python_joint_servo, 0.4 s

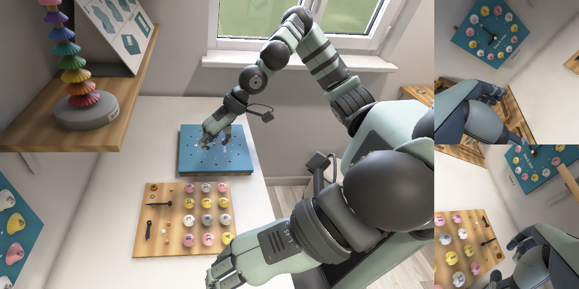R joints 142 41 57 116 56 -5 -32, 499 -161 230, 0 0 -100, 96 28 -1, 23, tips 13 15 94, 13 63 93, 5 37 62, -8 34 54. L joints 151 32 56 96 67 -18 -28, 527 194 334, 0 0 -100, -100 0 0, 81, tips 13 10 103, 18 -89 104, 3 -89 105, -11 -90 102. Torso joints 672. Base. Camera 615 303 672, -19 -72 -67, -98 19 7
right.servo_j([2.483, 0.716, 0.989, 2.016, 0.972, -0.086, -0.550])
right.gripper.move(0.023)
right.move_thumb(0.013, 0.015, 0.094)
right.move_index(0.013, 0.063, 0.093)
right.move_middle(0.005, 0.037, 0.062)
right.move_ring(-0.008, 0.034, 0.054)
left.servo_j([2.638, 0.564, 0.976, 1.682, 1.175, -0.311, -0.497])
left.gripper.move(0.081)
left.move_thumb(0.013, 0.010, 0.103)
left.move_index(0.018, -0.089, 0.104)
left.move_middle(0.003, -0.089, 0.105)
left.move_ring(-0.011, -0.090, 0.102)
torso.move(0.672)
base.move(0.000, 0.000, 0.000)

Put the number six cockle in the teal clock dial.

right.servo_j([2.237, 0.635, 0.986, 1.949, 0.757, 0.022, -0.768])
right.gripper.move(0.029)
right.move_thumb(0.013, 0.010, 0.091)
right.move_index(0.013, 0.068, 0.091)
right.move_middle(0.006, 0.037, 0.063)
right.move_ring(-0.008, 0.034, 0.056)
left.servo_j([2.638, 0.565, 0.976, 1.684, 1.175, -0.310, -0.496])
